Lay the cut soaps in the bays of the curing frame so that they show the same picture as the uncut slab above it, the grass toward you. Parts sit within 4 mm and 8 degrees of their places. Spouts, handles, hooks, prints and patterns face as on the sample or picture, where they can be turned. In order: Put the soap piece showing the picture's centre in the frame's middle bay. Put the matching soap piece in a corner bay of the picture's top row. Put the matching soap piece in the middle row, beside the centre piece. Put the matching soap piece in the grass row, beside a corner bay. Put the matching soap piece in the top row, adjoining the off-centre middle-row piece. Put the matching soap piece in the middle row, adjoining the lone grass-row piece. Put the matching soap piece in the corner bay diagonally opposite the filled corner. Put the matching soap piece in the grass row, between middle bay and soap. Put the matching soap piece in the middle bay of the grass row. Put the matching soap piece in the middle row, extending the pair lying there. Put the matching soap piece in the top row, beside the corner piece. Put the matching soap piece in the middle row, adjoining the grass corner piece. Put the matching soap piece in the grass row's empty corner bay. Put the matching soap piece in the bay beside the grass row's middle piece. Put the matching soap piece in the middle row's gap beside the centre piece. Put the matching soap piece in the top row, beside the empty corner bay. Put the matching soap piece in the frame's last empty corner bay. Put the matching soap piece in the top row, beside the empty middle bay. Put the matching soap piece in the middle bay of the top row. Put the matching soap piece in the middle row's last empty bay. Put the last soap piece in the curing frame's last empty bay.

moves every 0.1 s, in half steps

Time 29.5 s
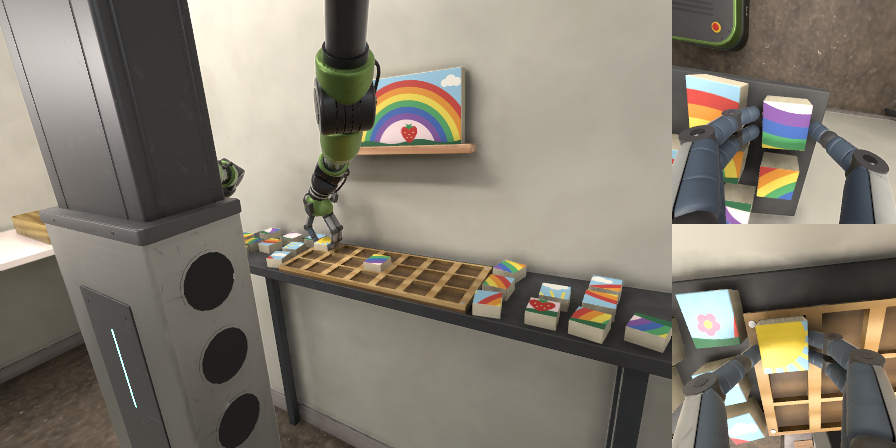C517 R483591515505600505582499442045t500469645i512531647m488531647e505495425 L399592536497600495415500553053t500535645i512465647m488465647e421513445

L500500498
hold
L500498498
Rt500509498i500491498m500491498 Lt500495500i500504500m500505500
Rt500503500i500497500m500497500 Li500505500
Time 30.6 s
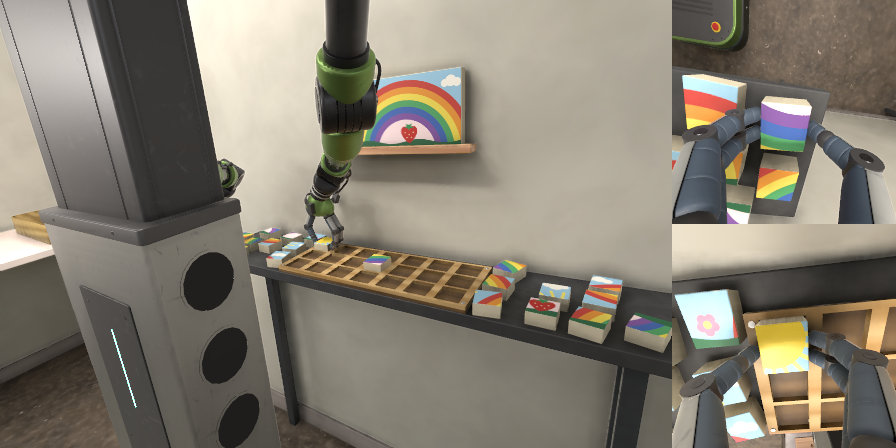C517 R483591515504600504582500442052t500465645i512534647m488534647e505495426 L399592536497600496415500553046t500531645i512469646m488469647e421513445

R502496496m500502500 L500496498i500511498
R500484496m500501500 L502484498
R500468496 L502468498
R501450494 L504450496
R507440487t500499500 L505440493
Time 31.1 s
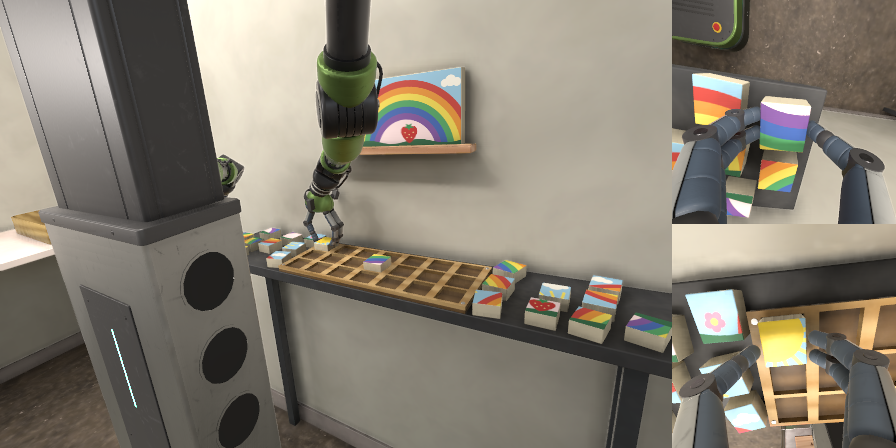C517 R483587515504600505582500442053t500465645i512535647m488535647e505498422 L399588536497600496415500553045t500531645i512469646m488469647e421513444

R522442474 L519442486
R537454460500502500500 L532450479500500498500
R557472441500504500500 L555468467
R571486425 L572482457500502496500
R584494410500504500500 L590494448
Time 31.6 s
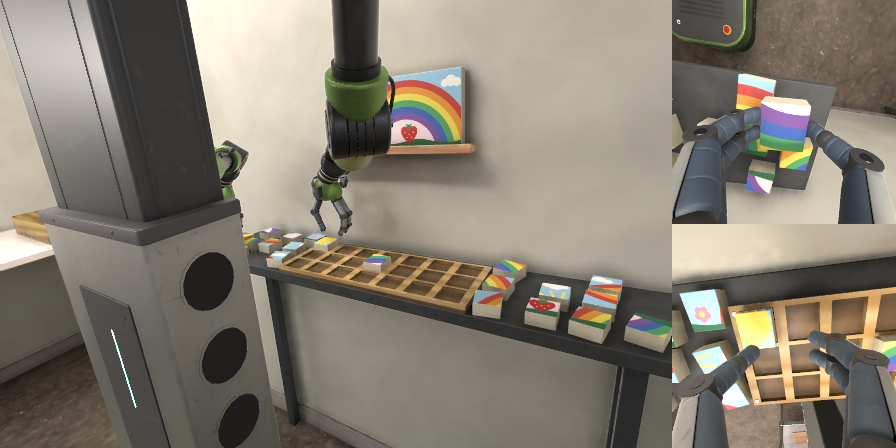C517 R492578506504600505581500441054t500464645i512535647m488535647e510506407 L408579531498600496415501553045t500531645i512469646m488469647e421514438

R592498403500504500500 L599498441500502496500
R593498401498504500500 L605498438
R595500401498504500500 L605498438502500496500
R595500401498504500500 L605498440501500494500
R595500401500504500500 L605500440
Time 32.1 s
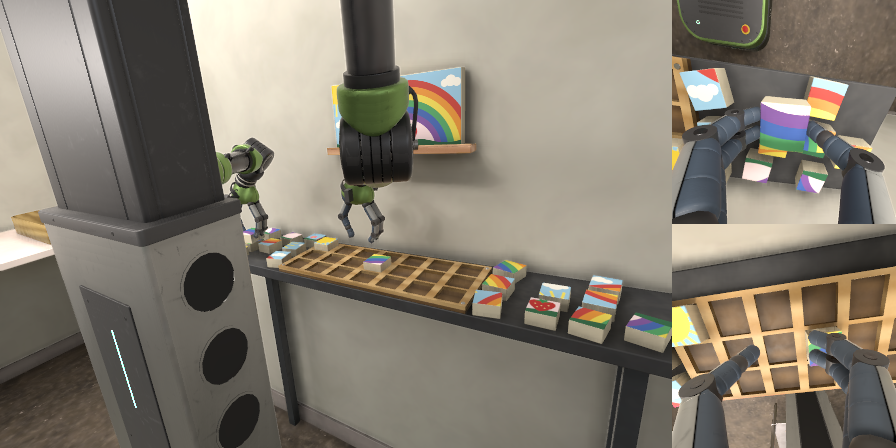C517 R512578485503600504579500439054t500464645i512535647m488535647e514513386 L430579518500600497416502554045t500531645i512469646m488469647e420514428

R593500401500504498500 L607498440499502494500
R593500401500504498500 L607498438
R593500401500504498500 L607498438500502496500
R595500401498504500500 L607500438500502496500
R595500401498504500500 L607500438499502494500
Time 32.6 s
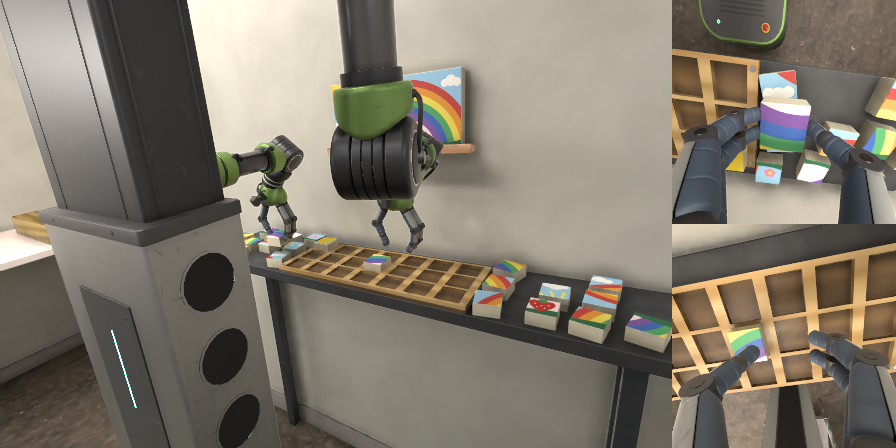C517 R533578463503600505577501436054t500464645i512535647m488535647e512514370 L453579505502600497416504555045t500531645i512469646m488469647e418514427

R593500401498504500500 L607500440
R593500401500504498500 L607498440499500494500
R593500401500504498500 L607498440
R595500401500504498500 L607498440499502494500
R595500401498506498500 L607500440499502494500
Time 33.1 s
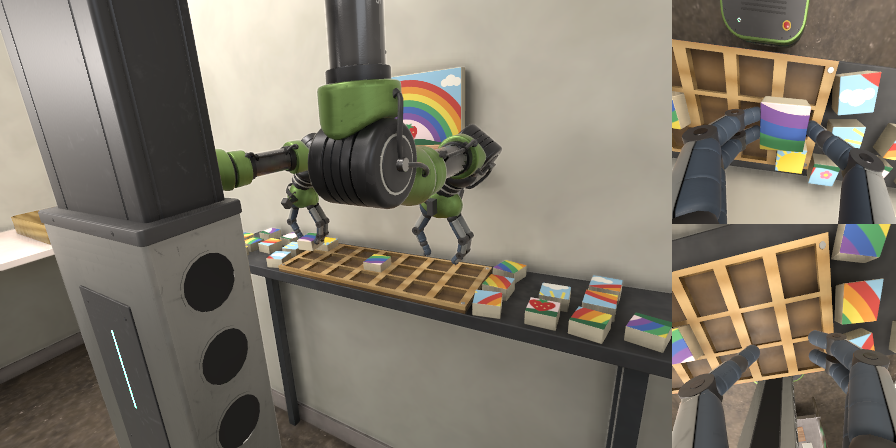C517 R553578442503600505575501434054t500464645i512535647m488535647e507514364 L477579492505600498417506555045t500531645i512469646m488469647e420514431

R595500401 L607500440
R595500401498504498500 L607498440500500496500
R595500401498504498500 L607498440500500496500
R597498403498504498500 L605498438499502494500
R596498403498504500500 L605498438
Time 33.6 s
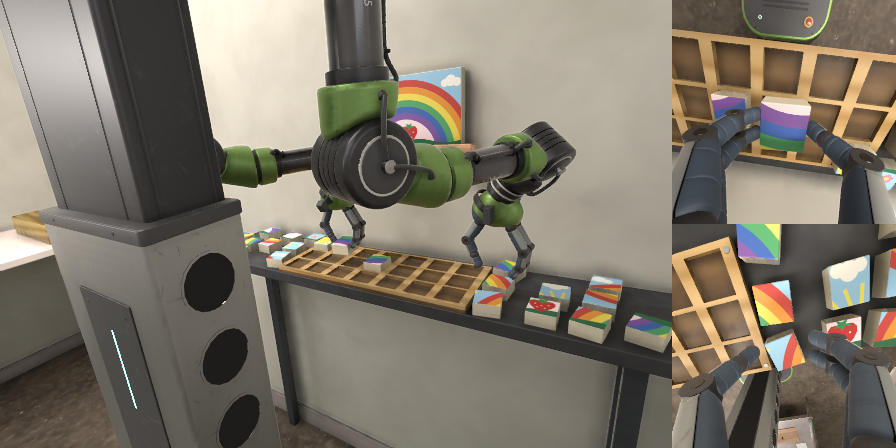C517 R574578421504600505573501431054t500464645i512535647m488535647e508514367 L500579479508600498417508556045t500531645i512469646m488469647e431513436

R595498401498504500500 L603498438500502496500
R594500403498504500500 L603498440500502496500
R592500405498504498500 L601498442500500496500
R581502418498504498500 L592498447499500494500
R566506430498504498500 L578500455
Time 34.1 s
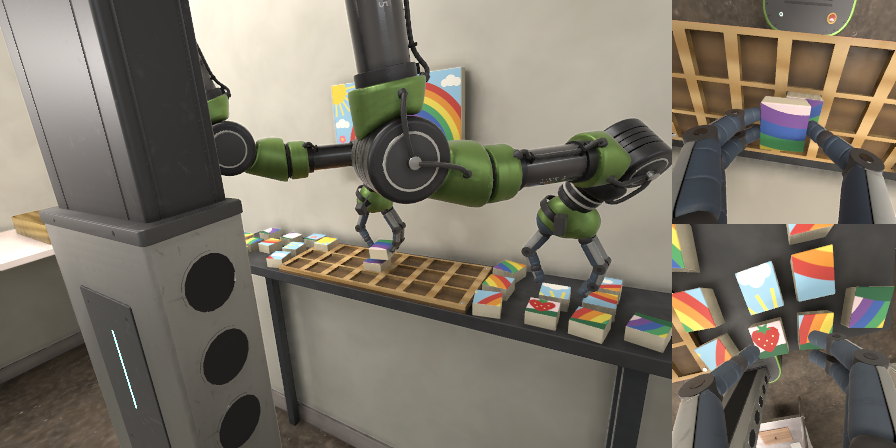C517 R594578400503600505571501429054t500464645i512535647m488535647e520514371 L523579467511599498418510557045t500531645i512469646m488469647e448510438

R546514452 L557510465500502496500
R527522467498502500500 L538520476
R513528485 L519526486
R503528494 L508524495
R500518498
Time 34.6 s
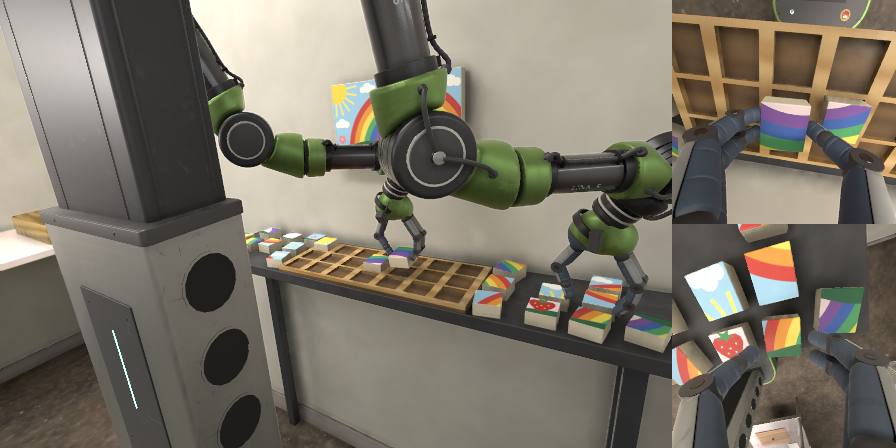C517 R601583393503600504570501428054t500464645i512535647m488535647e527513371 L532583462512599498419511557045t500531645i512469646m488469647e456507438

R498508500 L498506500
hold
hold
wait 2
R496498500 L496498500
R494498501 L494498501
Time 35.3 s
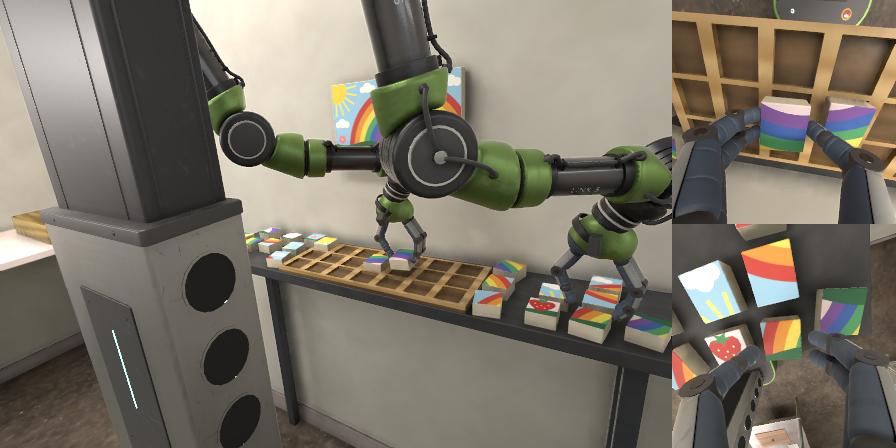C517 R601585393503600504570500428054t500464645i512535647m488535647e527513371 L532584462512599498419511557045t500531645i512469646m488469647e457507438

hold
hold
hold
hold
R496512500 L496512500
R494526503 L492524503
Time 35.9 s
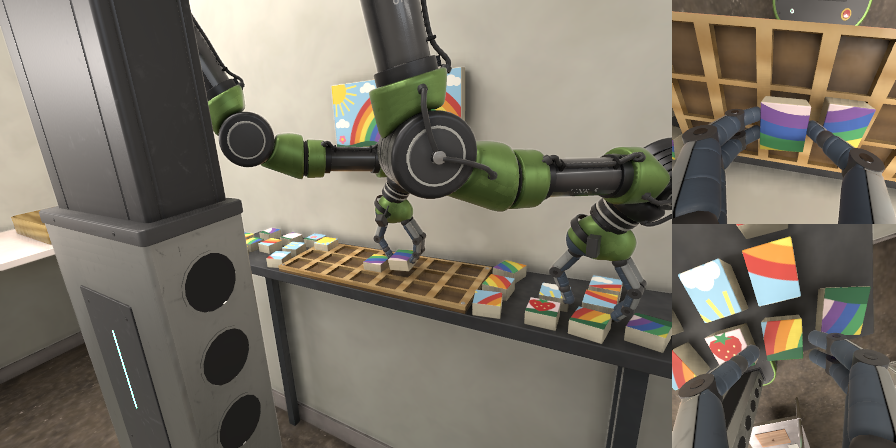C517 R601586393503600504570500428054t500464645i512535647m488535647e527513371 L532585462512599498419511557045t500531645i512469646m488469647e456507438

R494536503 L488524501
R494534501 L486516499500500502500
R496526498 L492510499499500508500
R496518498 L500510500497500516500
L506512501496500522500t500488497i500512497m500512497
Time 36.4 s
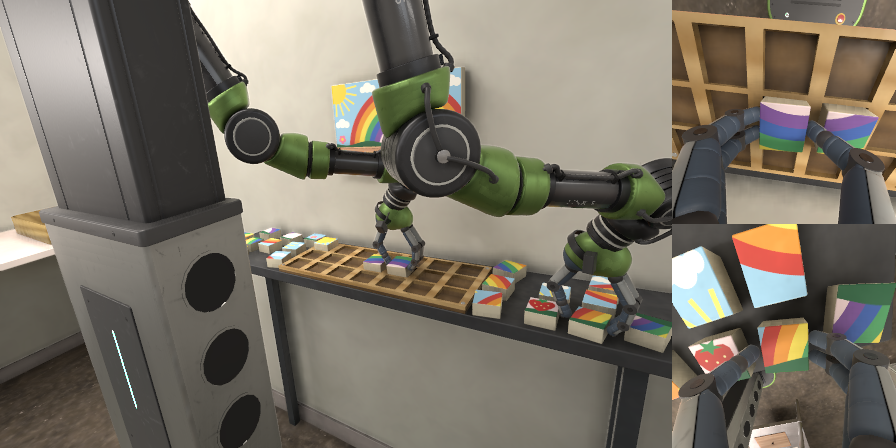C517 R600592394503600504570500428054t500464645i512535647m488535647e528513371 L531589462507600497418507557045t500531645i512469647m488469647e459506439

L508510501496500524500
R498500500 L504506502498500518500
hold
hold
hold
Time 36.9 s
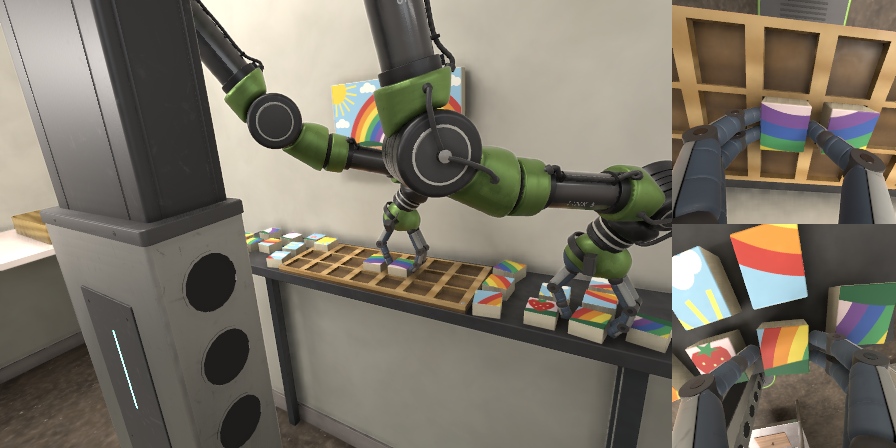C517 R601593394503600504570500428054t500464645i512535647m488535647e528513371 L532590462497600496418500557045t500531645i512470646m488470646e470500441

hold
Rt500504500i500496500m500496500 Lt500490499i500508499m500508499
R498498500i500495500m500495500 L498500500t500497500i500503500m500503500
Rt500505500i500495500m500495500 Lt500501500i500499500m500499500
Rt500501500i500495500m500495500 Lt500502500i500498500m500498500
Rt500503500i500498500m500498500 Lt500502500i500498500m500498500
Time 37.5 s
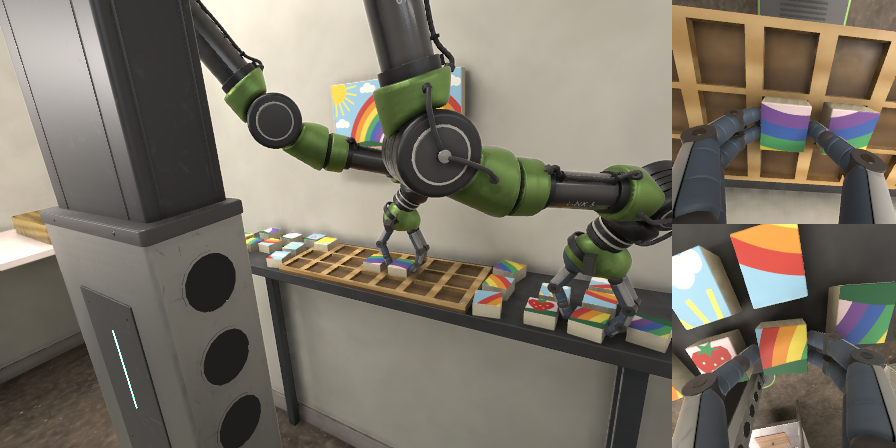C517 R601593394503600504570500428048t500467645i512531647m488531647e528513371 L532590462497600496418500557048t500533645i512468646m488468646e470500441

Rt500508499i500494499m500495499 Lt500502500
Rt500514497i500491498m500492498 Li500499500m500499500
Ri500490498m500491498
R498496500t500514496i500489497m500489497 L496496500t500502500
R498484500t500513497 L496486500
R496470500i500488497m500489498 L496472500t500503500
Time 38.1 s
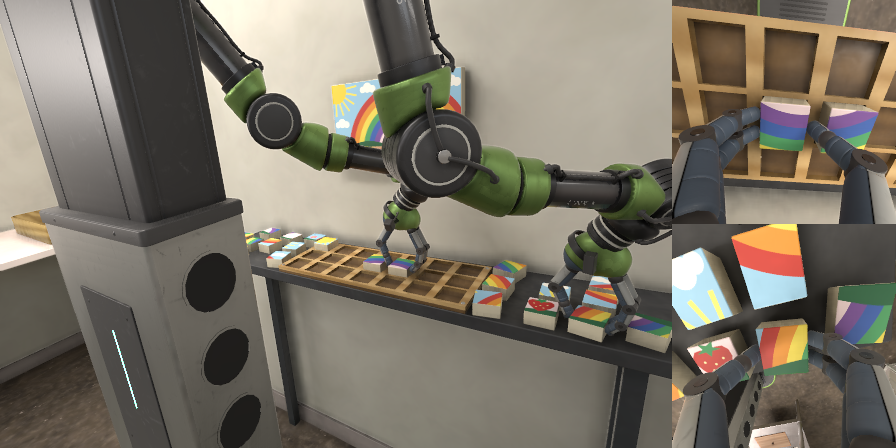C517 R601591394503600504570500428045t500469645i512531647m488531646e528513371 L532589462496600496418499557051t500534645i512467646m488466646e470500441

R494452501 L492454503503500494500
R490440503 L486442503505500489500t500501500
R479440512 L471444511507500485500i500499500m500499500
R464450523500498498500 L453454518507500485500
R439470540502496498500 L429470533509502485500
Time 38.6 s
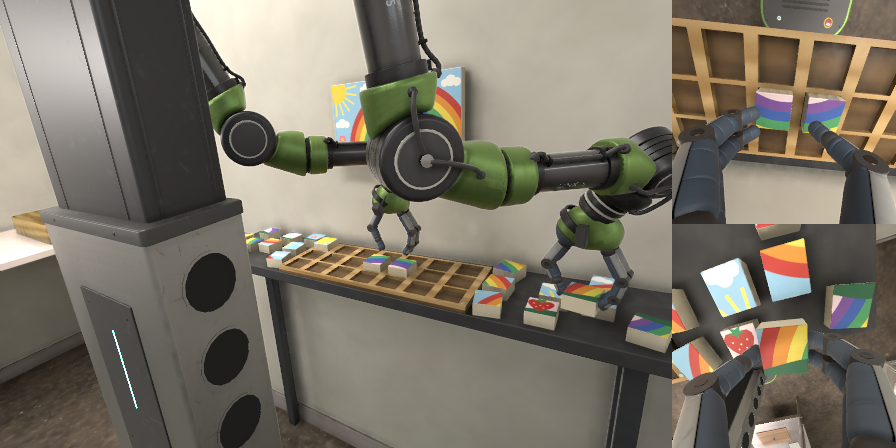C517 R597581396504600504570500429045t500469645i512531647m488531647e523514371 L527579465505600500418504557053t500536645i512466646m488466646e457507439

R421484553502496496500 L411484540509502487500
R402494565502496496500 L398494550506502495500
R390496574502496496500 L391498554500502502500
R387498577502494496500 L389500556497502508500
R385500579502494496500 L387500557495502512500
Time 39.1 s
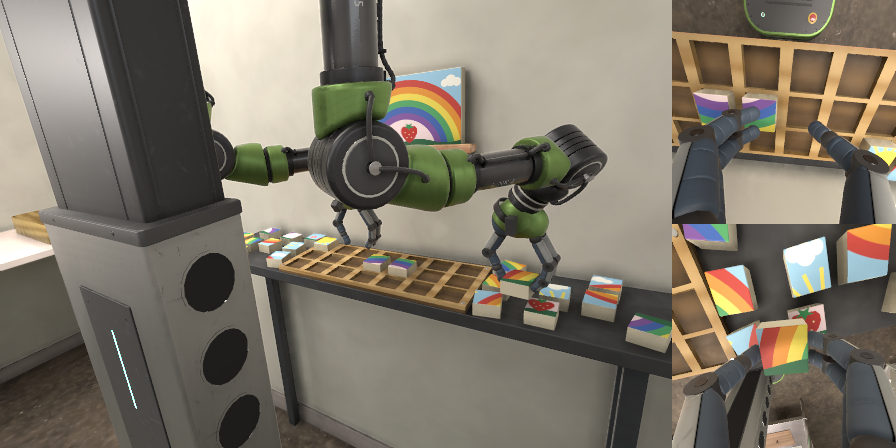C517 R575579412507600504573498431045t500469645i512531647m488531647e506514367 L505578476506600501419504559053t500536645i512466646m488466646e436513437

R385500577502494496500 L389500556495502512500
R385498579 L389500556495502512500
R385498579502496498500 L389500556495502511500
R385498579502496496500 L387498557495502511500
R385500579502494496500 L387498557495500509500
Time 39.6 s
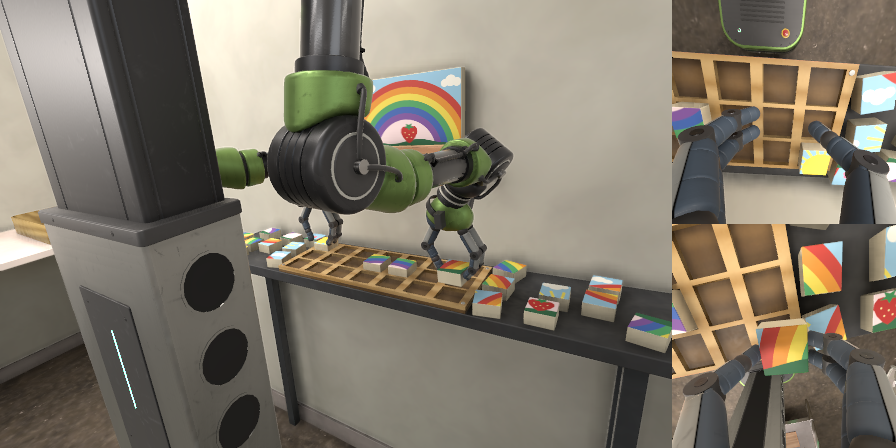C517 R551579429510599504575495434045t500469645i512531647m488531647e497512356 L480578489498600496420501560053t500536645i512466646m488466646e424514434

R385500579504494496500 L387498557497500506500
R385498579504494498500 L389500554496502504500
R385498579502494498500 L387500555
R385498579502496498500 L387500555498502504500
R385500581502496496500 L387500557
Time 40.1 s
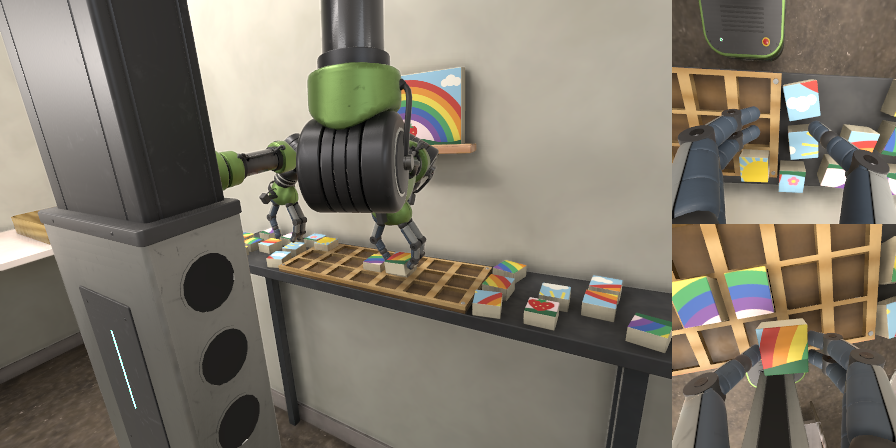C517 R526579446513599505577493437045t500469645i512531647m488531647e505512350 L456578501495600493420500561053t500536645i512466646m488466646e418514428

R385500581502496496500 L389500556500502502500
R385498581502494498500 L389500556
R385498581502494498500 L389498556500502502500
R385498581502494498500 L389498556
R385498579502496496500 L389498556500502502500
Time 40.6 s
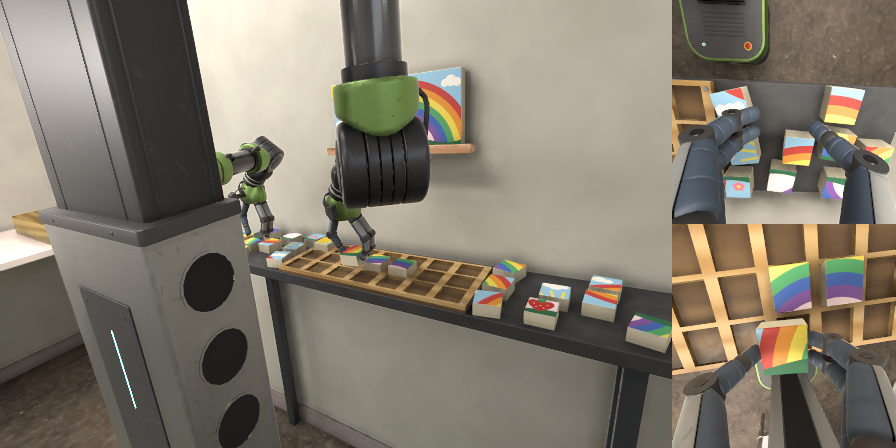C517 R501580464516599506579491440045t500469645i512531647m488531647e513514362 L431578513494599492421501561053t500536645i512466646m488466646e419514426

R387498577502496496500 L393500554
R398498570502496498500 L406502547
R413500560502496498500 L423506537502502502500
R436510542502496498500 L446514527
R454520528 L465524517
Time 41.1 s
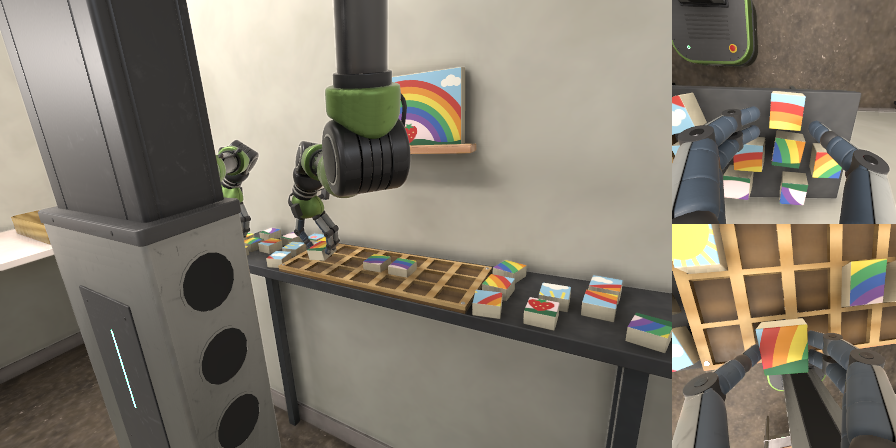C517 R481581477519598507581488442045t500469645i512531647m488531647e509513380 L413579523494599492422500562053t500536645i512466646m488466646e421514430

R475526514 L483530508
R490524505 L494528501
L500518498
L502508498500500500500
R500500498
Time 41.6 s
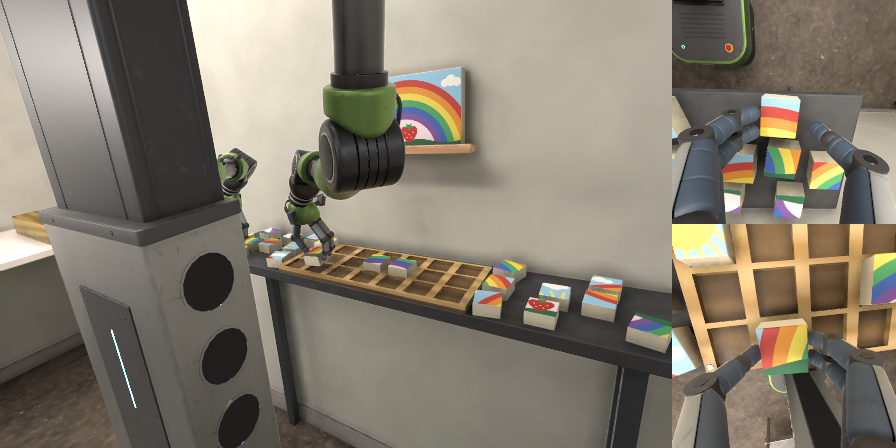C517 R479585479519598507581489442045t500469645i512531647m488531647e508513383 L412584523494599492422500563053t500536645i512466646m488466646e421514432

L500498498
hold
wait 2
R502498496 L504498496
R503498494
hold
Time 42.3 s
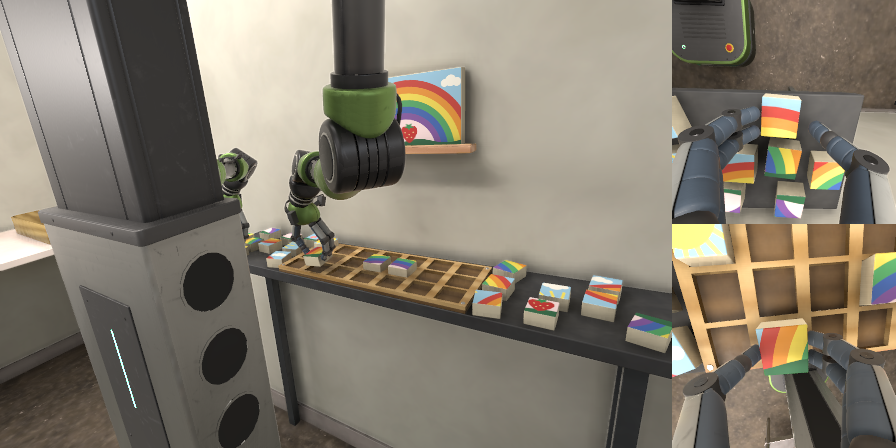C517 R479585479519598507581489442045t500469645i512531647m488531647e508513383 L412584523494599492422500563053t500536645i512466646m488466646e421514432

hold
hold
R500512498 L507502493t500502500i500497500m500497500
R498524498 L511508491
R494526497 L511518491
R490516497500500502500 L506524495
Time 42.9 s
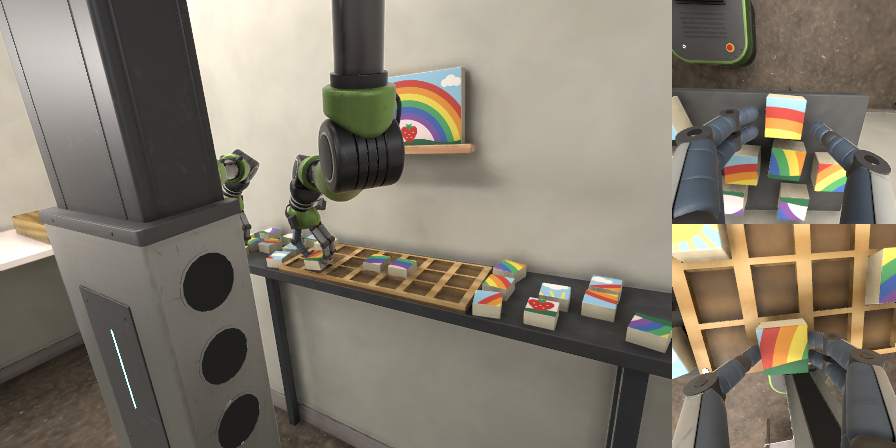C517 R479588479519598507581489442045t500469645i512531647m488531647e508513384 L413586522494599492422500563057t500537645i512464646m488463646e421514431

R494510497499500508500 L502528498
R502508498498500518500 L500528498
R510510499496500524500 L500524498
R512510499496500524500 L500518498
R508506499498500518500 L502510498
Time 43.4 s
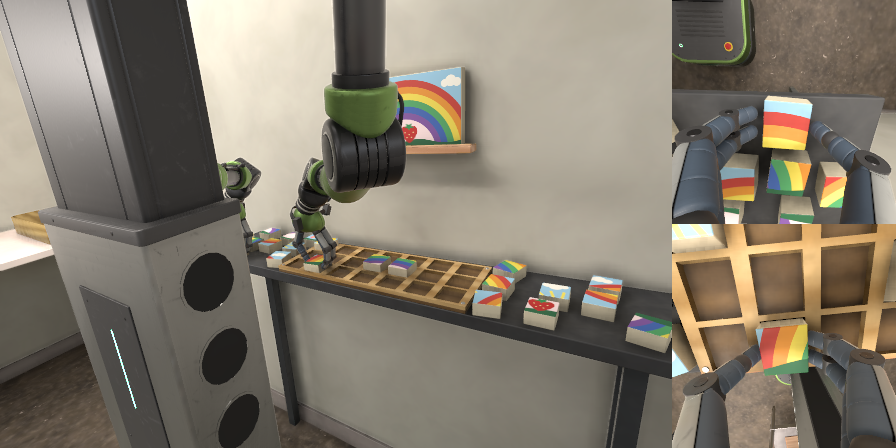C517 R479590479507600505582497442045t500469645i512531647m488531647e509513384 L414592522494599492422500563057t500538645i512463646m488463646e421514433

R504502500
R502500498
hold
hold
Rt500507499i500494499m500494499 Lt500495500i500505500m500505500
Rt500501500i500500501m500500501
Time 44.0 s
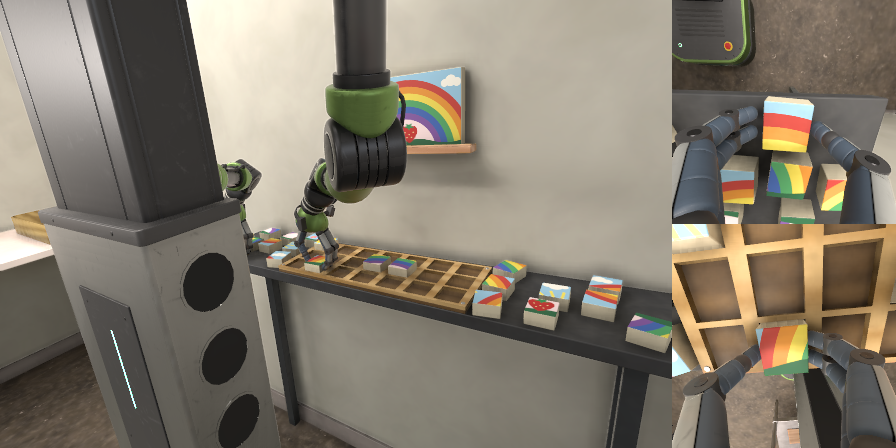C517 R479591479503600504582500442045t500469645i512531647m488531647e509513384 L414592522494599492422500563056t500537645i512464646m488464646e421514433

Rt500499500i500502500m500502500
Rt500497500i500503500m500503500 Lt500495500i500505500m500505500
Rt500497500 Lt500495500i500505500m500505500
Ri500502500m500502500 Lt500500501i500500501m500500501
Lt500495499i500503499m500503499
Lt500490497i500507498m500507498
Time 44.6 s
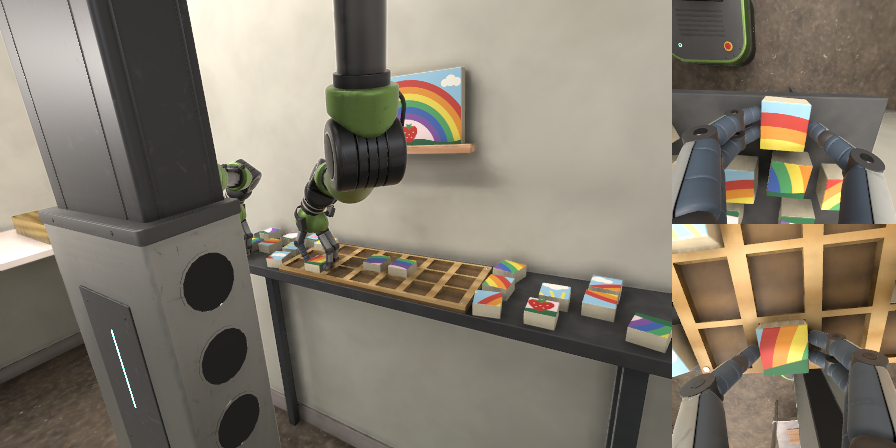C517 R479591479503600504582500442052t500465645i512534647m488535647e509513384 L414592522494599492422500563047t500532646i512468647m488468647e421514433

Lt500486496i500510498m500510498
Lm500510498
R500492498 L500490498i500511498m500511498
R500476498 L500474498
R502458498t500499500 L502452498502498500500
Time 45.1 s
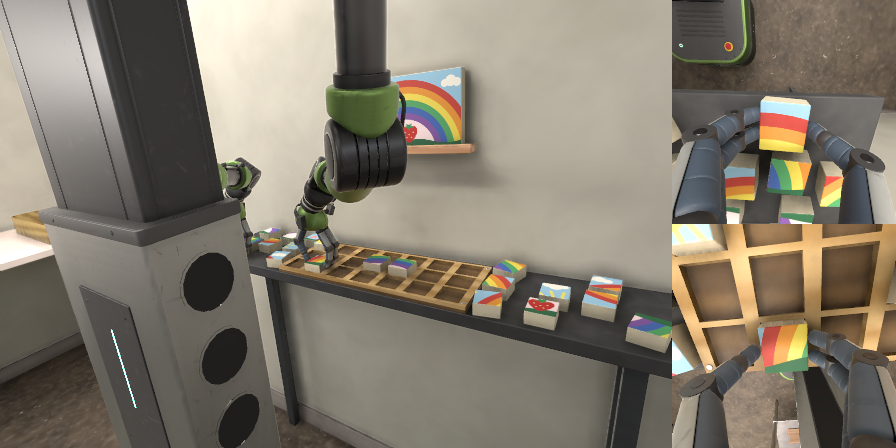C517 R479589479503600505582501442053t500465645i512535647m488535647e509513384 L414590522494599492422500563045t500531645i512469646m488469646e421514433

R505440493 L506434495504496500500
R515436487 L515428491506488499500
R528442477500498500500 L533434485512472499500
R547460464 L558454475518450498500
R566476452500496500500 L585474464524428494500
